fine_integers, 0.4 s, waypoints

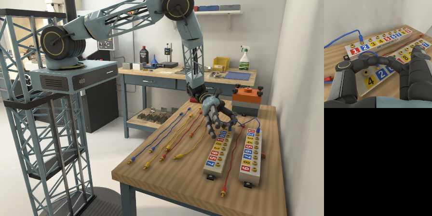R 762 166 945, 72 -58 -39, -63 -78 1, 0, tips 0 -10 156, 30 102 174, 0 7 158, -30 96 176. Base. Camera 775 -762 1350, -32 88 -35, 94 34 0
76237,16585,94490,22169,-7702,14620,0,0,-1042,15560,3034,10219,17385,0,662,15798,-3034,9550,17555,0,0,0

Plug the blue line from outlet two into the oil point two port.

76146,16581,92541,22126,-7550,14590,37,0,501,14629,3034,10807,16946,0,-1898,14042,-3034,9519,17552,79,0,2
